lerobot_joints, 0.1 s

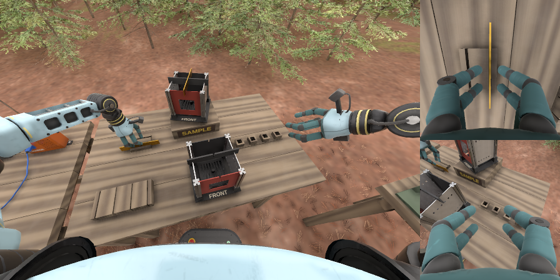R joints 62 104 -63 129 -63 39 -121, 445 -280 256, 54 54 -64, 71 -71 0, 46, tips 19 -31 131, 19 31 131, -19 31 131, -19 -30 131. L joints 89 59 -108 81 -82 68 -145, 519 352 62, 2 -10 -99, -97 -25 0, 25, tips 18 21 131, 19 -21 131, -19 -21 131, -19 21 131. Torso joints 704. Base. Camera 127 0 595, 60 1 -80, 1 -100 0
{"right_j1.pos": 61.5, "right_j2.pos": 104.1, "right_j3.pos": -63.4, "right_j4.pos": 129.0, "right_j5.pos": -62.6, "right_j6.pos": 38.7, "right_j7.pos": -120.7, "right_grip.pos": 41, "right_thumb_x.pos": 18.6, "right_thumb_y.pos": -31.0, "right_thumb_z.pos": 130.7, "right_index_x.pos": 18.6, "right_index_y.pos": 31.0, "right_index_z.pos": 130.9, "right_middle_x.pos": -18.6, "right_middle_y.pos": 31.0, "right_middle_z.pos": 130.7, "right_ring_x.pos": -18.6, "right_ring_y.pos": -30.3, "right_ring_z.pos": 130.7, "left_j1.pos": 88.8, "left_j2.pos": 58.9, "left_j3.pos": -107.9, "left_j4.pos": 81.3, "left_j5.pos": -82.3, "left_j6.pos": 67.6, "left_j7.pos": -145.3, "left_grip.pos": 23, "left_thumb_x.pos": 18.5, "left_thumb_y.pos": 20.7, "left_thumb_z.pos": 131.0, "left_index_x.pos": 18.6, "left_index_y.pos": -20.7, "left_index_z.pos": 130.8, "left_middle_x.pos": -18.6, "left_middle_y.pos": -21.2, "left_middle_z.pos": 131.0, "left_ring_x.pos": -18.6, "left_ring_y.pos": 21.2, "left_ring_z.pos": 130.7, "t1.pos": 703.6, "forward.pos": 0.0, "left.pos": 0.0, "turn_left.pos": 0.0}

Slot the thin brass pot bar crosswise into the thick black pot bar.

{"right_j1.pos": 61.5, "right_j2.pos": 104.1, "right_j3.pos": -63.4, "right_j4.pos": 129.0, "right_j5.pos": -62.6, "right_j6.pos": 38.7, "right_j7.pos": -120.7, "right_grip.pos": 41, "right_thumb_x.pos": 18.6, "right_thumb_y.pos": -32.0, "right_thumb_z.pos": 130.5, "right_index_x.pos": 18.6, "right_index_y.pos": 31.0, "right_index_z.pos": 130.5, "right_middle_x.pos": -18.6, "right_middle_y.pos": 30.6, "right_middle_z.pos": 130.6, "right_ring_x.pos": -18.6, "right_ring_y.pos": -30.3, "right_ring_z.pos": 130.5, "left_j1.pos": 88.3, "left_j2.pos": 58.7, "left_j3.pos": -108.0, "left_j4.pos": 81.0, "left_j5.pos": -82.3, "left_j6.pos": 67.2, "left_j7.pos": -145.4, "left_grip.pos": 18, "left_thumb_x.pos": 18.5, "left_thumb_y.pos": 15.7, "left_thumb_z.pos": 131.0, "left_index_x.pos": 18.6, "left_index_y.pos": -16.7, "left_index_z.pos": 130.8, "left_middle_x.pos": -18.6, "left_middle_y.pos": -16.2, "left_middle_z.pos": 131.0, "left_ring_x.pos": -18.6, "left_ring_y.pos": 17.2, "left_ring_z.pos": 130.7, "t1.pos": 703.6, "forward.pos": 0.0, "left.pos": 0.0, "turn_left.pos": 0.0}
